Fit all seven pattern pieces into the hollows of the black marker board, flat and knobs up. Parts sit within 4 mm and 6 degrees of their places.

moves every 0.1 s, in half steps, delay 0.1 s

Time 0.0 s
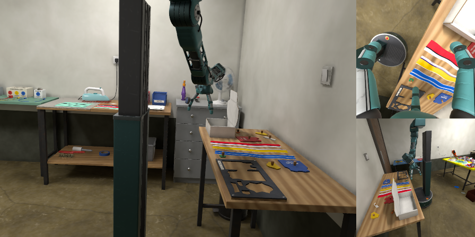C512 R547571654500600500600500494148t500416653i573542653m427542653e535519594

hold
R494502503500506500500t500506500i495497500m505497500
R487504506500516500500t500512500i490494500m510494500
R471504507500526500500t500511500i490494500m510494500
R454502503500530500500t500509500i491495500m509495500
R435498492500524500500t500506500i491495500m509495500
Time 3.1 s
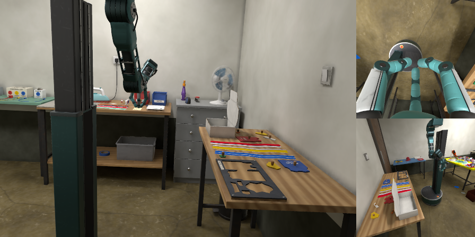C512 R448570654500600500592500460020t500480652i515509651m485509651e451532585

B488500500
B497500503
B500500510
B501500521
R498500500 B500500532
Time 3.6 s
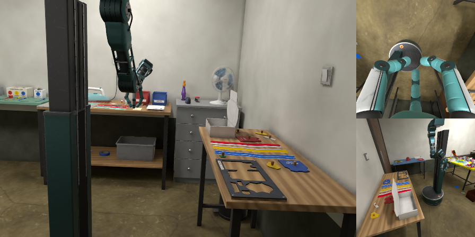C512 R444570654500600500593500463025t500479653i518510652m482510652e447532586

B500500541
R494500501 B500500549
B500500557
B500500564
B500500570
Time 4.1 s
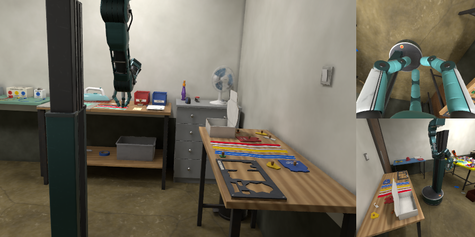C512 R423570657500600500598500481025t500479653i518510652m482510652e440532591

R498500500 B500500575
B500500580
B500500583
B500500583
B500500584
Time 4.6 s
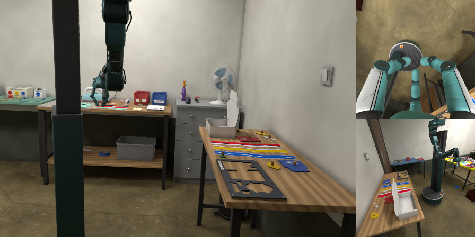C512 R391570653500600500600500510025t500479653i518510652m482510652e426532595

B500500582
B500500580
B500500576
B500500572
B500500566
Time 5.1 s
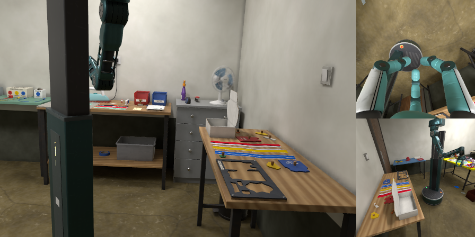C512 R362570641500600500593500538025t500479653i518510652m482510652e413532595

R502500500 B500500559
B500500552
B500500543
B500500534
B500500523
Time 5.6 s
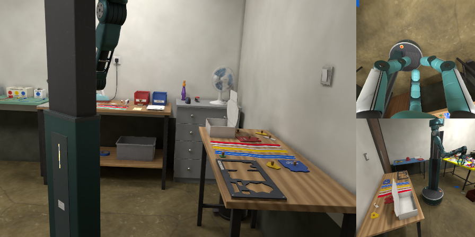C512 R346570629500600500584500554025t500479653i518510652m482510652e405532593

R502500502 B500500513
B501500504
B505500496
B512500489
B520500482
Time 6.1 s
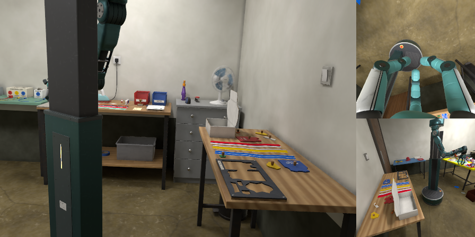C512 R346570629500600500584500555025t500479653i518510652m482510652e405532594

B527500476
B534499470
R504500504 B541499465
B547498461
R504498502 B552498457
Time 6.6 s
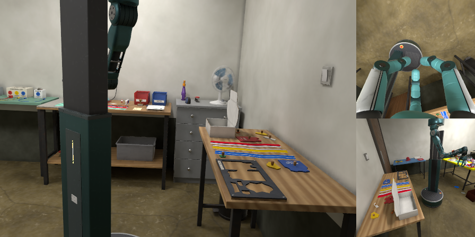C512 R368570652500600500589500545025t500479653i518510652m482510652e423532610

B556498452
B561497449
B566497444
R504500502 B569496442
B571496440
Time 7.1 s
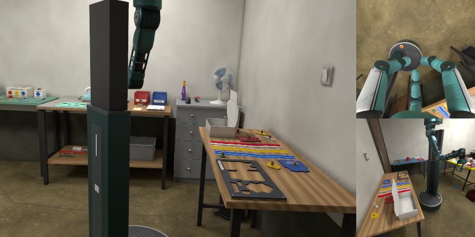C512 R411570685500600500596500527025t500479653i518510652m482510652e457532633

B572496440
B574496440
B575495438
B574495438
B572496441
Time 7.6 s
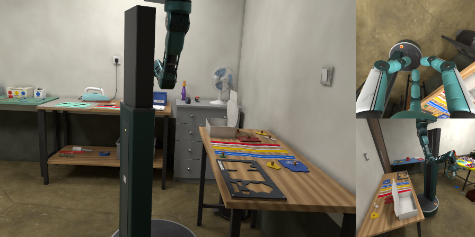C512 R470570712500600500600500504025t500479653i518510652m482510652e501532651

B571496443
B568496443
B565496446
B560497451
B556497455
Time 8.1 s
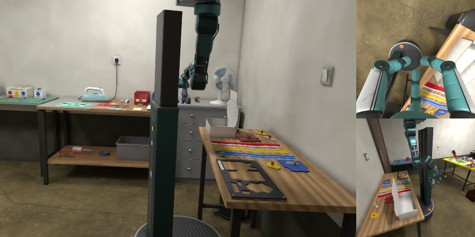C512 R526570724500600500599500484025t500479653i518510652m482510652e545532658

B551497458
R496500498 B545498463
B538498470
B532498475
B525499480
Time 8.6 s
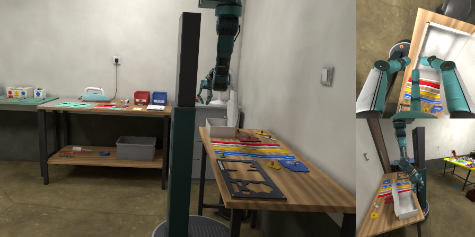C512 R564570726500600500595500470025t500479653i518510652m482510652e573532658

B518499488
R494500501 B511499492
hold
hold
hold
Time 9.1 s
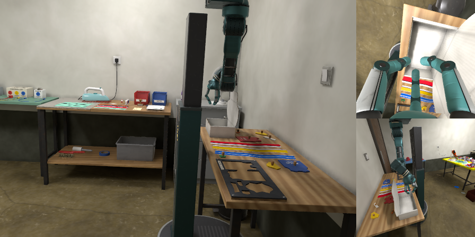C512 R571570726500600500595500468025t500479653i518510652m482510652e579532658

hold
hold
hold
hold
hold
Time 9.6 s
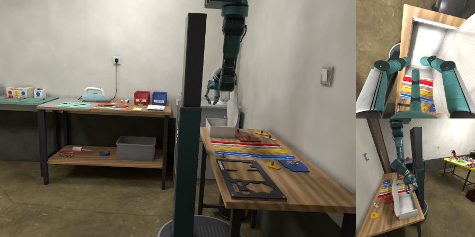C512 R571570726500600500595500468025t500479653i518510652m482510652e579532658

hold
R503522494500506498500 B500500500
R509542495498516498500
R513534529498528496500
R518506570499536494500
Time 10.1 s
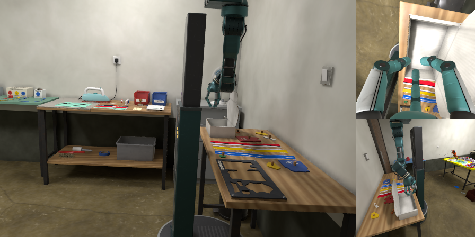C512 R573576727501600498591498458025t500479653i518510652m482510652e579532657

R522474600501538494500
R527452610504538496500
R537436608505538495500
R550430597506540497500
R568428583508540497500
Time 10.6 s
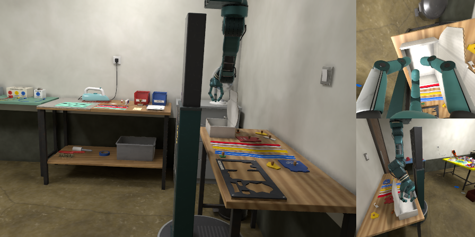C512 R582564754505600499570496429025t500479653i518510652m482510652e582517678

R585436569508542497500
R603452550508542497500
R617468533506540497500
R624490508506538497500
R623508486504534498500
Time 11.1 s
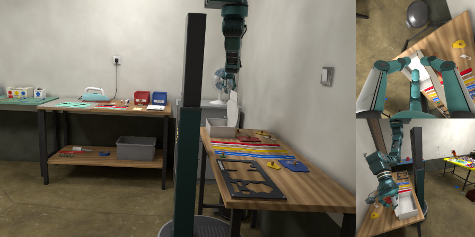C512 R609553766507600502539499408025t500479653i518510652m482510652e593505686

R616528462502530498500
R609542447502526496500
R593556433500520496500
R580564424500518496500
R562572414498514496500
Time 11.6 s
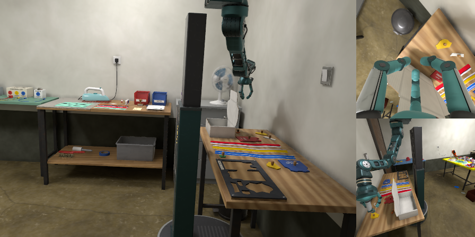C512 R636565751510600500518499402025t500479653i518510652m482510652e603513675

R543576406498510496500
R520576399498508496500
R504572399500508496500
R512552416503516494500
R531532442505528489500
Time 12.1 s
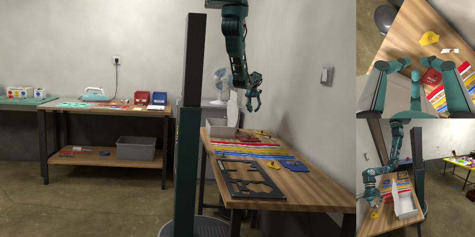C512 R643583726513599499507498400025t500479653i518510652m482510652e599529655

R557520471505538489500
R569522490505540491500
R554522498505532493500
R526522499503520494500
R506512497502510496500
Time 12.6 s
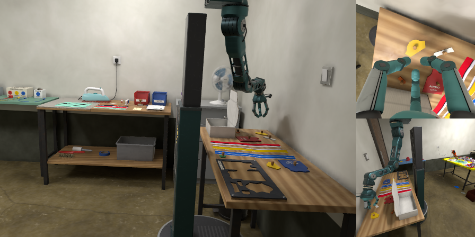C512 R656589722520598499478503402025t500479653i518510652m482510652e600530653

hold
hold
R500500500
hold
hold
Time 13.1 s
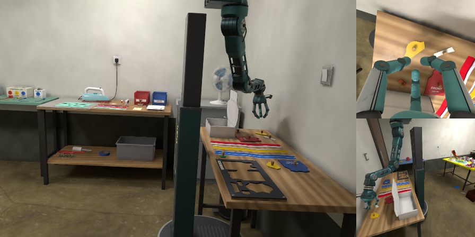C512 R656589722521598499477503403025t500479653i518510652m482510652e600530653

R500500500
R500500500
hold
hold
R500506500
